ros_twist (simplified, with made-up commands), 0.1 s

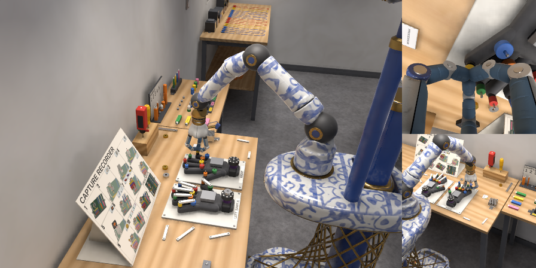R 529 -177 60, 1 -1 -100, 0 100 -1, 0, tips 0 -7 130, 7 4 130, -7 4 130. Base. Camera 289 1164 1013, 14 -83 -54, -98 -18 3

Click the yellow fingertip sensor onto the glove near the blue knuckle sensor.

twist: {linear: {x: 0.005, y: 0.001, z: 0.051}, angular: {x: 0.00, y: 0.00, z: 0.00}}
gripper: {position: 0.003}
thumb: {thumb_x: 0.000, thumb_y: 0.000, thumb_z: 0.000}
index: {index_x: 0.000, index_y: 0.000, index_z: 0.000}
middle: {middle_x: 0.000, middle_y: 0.000, middle_z: 0.000}
cmd_vel: {linear: {x: 0.000, y: 0.000}, angular: {z: 0.00}}
